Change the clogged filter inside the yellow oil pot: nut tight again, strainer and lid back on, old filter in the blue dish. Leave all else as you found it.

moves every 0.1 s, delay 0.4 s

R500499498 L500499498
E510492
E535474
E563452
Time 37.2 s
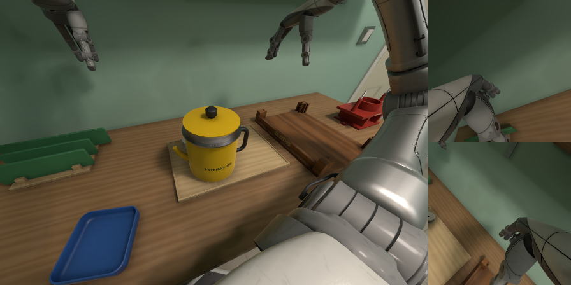C541 R559525383500600500441500581104t509490633i525612635m507613635r489613631e622540330 L419523363500600500559500419104t509510633i525388635m506387635r489387631e394506269 E464541

E579439
E574444
E549463
hold
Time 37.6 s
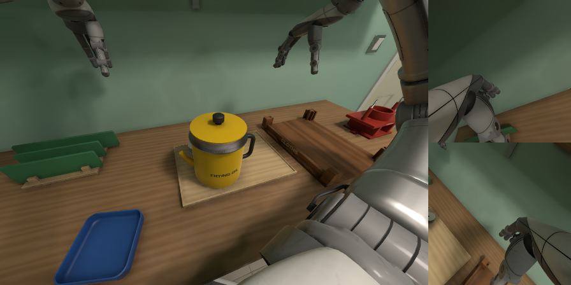C536 R576527375500600500451500587104t509490633i525612635m507613635r489613631e633541315 L435525371500600500549500413104t509510633i525388635m506387635r489387631e399507281 E471536

hold
hold
hold
hold
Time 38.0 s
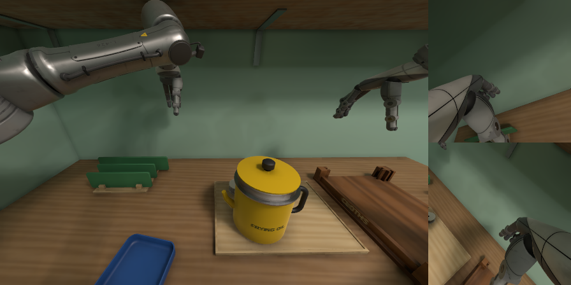C525 R610530351500600500475500597104t509490633i525612635m507613635r489613631e649545278 L473528383500600500526500403104t509510633i525388635m506387635r489387631e414511305 E486524

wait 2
Lr500503500
Lr499526500
Li501500500r499558481
Lr500561454
Lr501535447
Lr502511467
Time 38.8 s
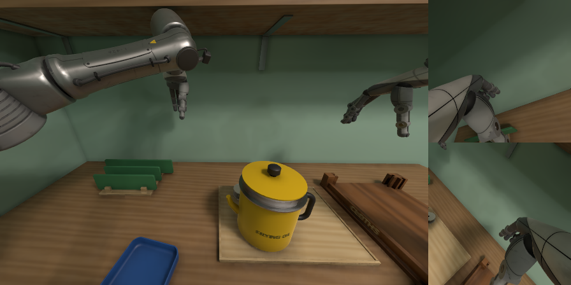C524 R611530350500600500475500597104t509490633i525612635m507613635r489613631e650545277 L474528383500600500525500403104t509510633i525388635m506387635r489390631e415511306 E486524

Lr501502488
Lr501500494
Lr500499495 B498500500
B489500500
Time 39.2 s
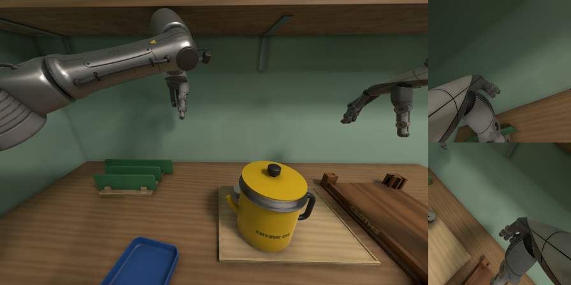C524 R611530350500600500475500597104t509490633i525612635m507613635r489613631e650545277 L474528383500600500525500403104t509510633i526388635m506387635r488456581e415511306 E486524

B475500500
B460500500
B451500500
B449500500
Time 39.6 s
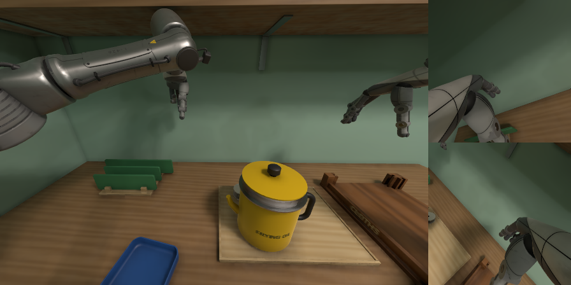C524 R611530350500600500475500597104t509490633i525612635m507613635r489613631e650545277 L474529383500600500525500403104t509510633i526388635m506387635r489457572e415511305 E486524

B455500499
B466500499
B483500500
hold
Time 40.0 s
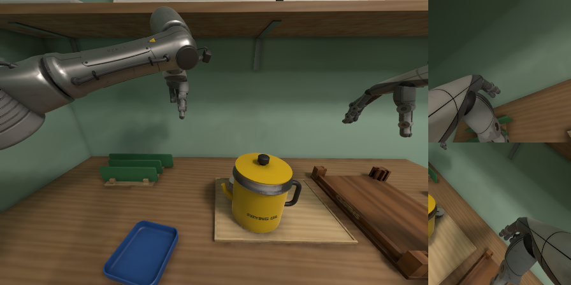C524 R611530349500600500475500597104t509490633i525612635m507613635r489613631e650546276 L474528382500600500525500403104t509510633i526388635m506387635r489457571e415511305 E486524

hold
hold
hold
L511498489501501500500t500497501i500501501m500501500
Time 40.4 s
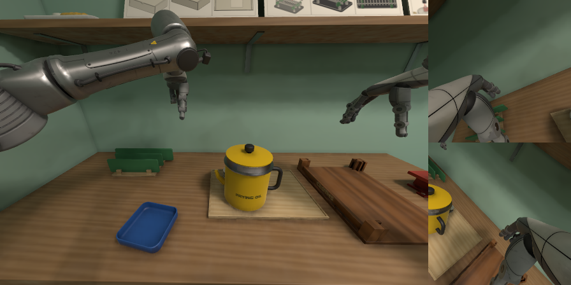C524 R611530350500600500475500597104t509490633i525612635m507613635r489613631e649545279 L474528384500600500525500403104t509510633i526388635m506387635r489457571e415512307 E486524

R499499498 L522502487501502500500t501494501i500505501m500504500
L533504484501504500500t501491501i500508501m500508500
L540504480500505500500t502490500i500509500m500510500
L544505477500506500500t502491499i500503498m500510500
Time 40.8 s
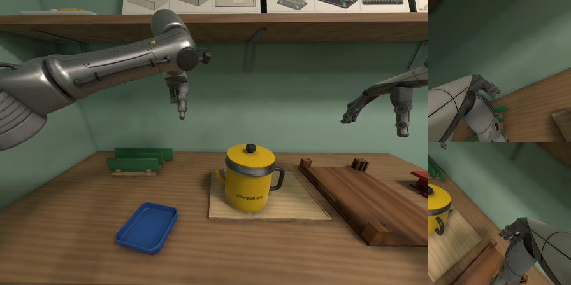C524 R611530349500600500475500597104t509490633i525612635m507613635r489613631e650545277 L475528383500600500525500403104t509510633i526388635m506387635r489457571e416511306 E486524

L544505477500506500500t501491500i500502498m500510500
L543506477500506500500t501491500i500503499m500510500e524497504
L544506477499507499500t502490500i500507500m500511500e525497503
L543507478499507499500t502490500i500509500m500511500
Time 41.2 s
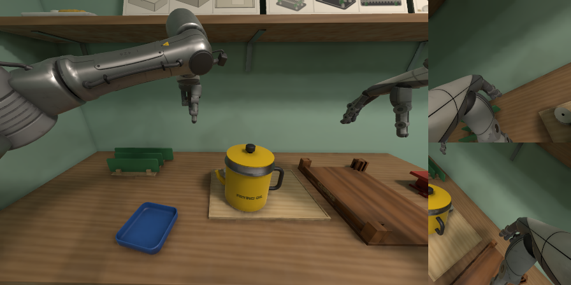C524 R611531350500600500475500597104t509490633i525612635m507613635r489613631e650545277 L490531376500600501519501402084t511498634i525400637m506397635r489457571e422511307 E486524

L543508478500506500500t502490500i500510500m500511500
L542509478500506500500t500498500i500510500m500505500
L540511479500506499500t500498500i500510500m500504500
L532514483500504499500t500498500i500505500
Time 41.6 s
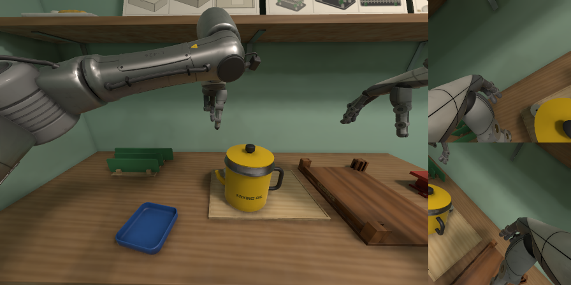C524 R611531350500600500475500597104t509490633i525612635m507613635r489613631e650545277 L509534367500600500509500400062t513486634i525406636m506411635r489457571e433509309 E486524

L521514488500503499500t500501500i500501500m500501500
L510508493t500492499i500505499m500505499r500500499
L502502497t500499500i500502500m501500500r500500501
L499499498500500500500t500496500i500503500m500501500r499500500
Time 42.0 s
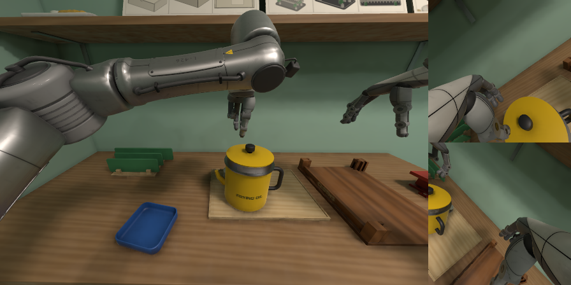C524 R610531350500600500475500597104t509490633i525612635m507613635r489613631e649545277 L527538358500600500500500400046t513481634i525418636m506419635r489457571e443511311 E486524

Lt500502500i500499500m500498500r500500501
L499500498t500501500i500499500m500499500
L498506496
L496513493t500499500i500502500m500501500
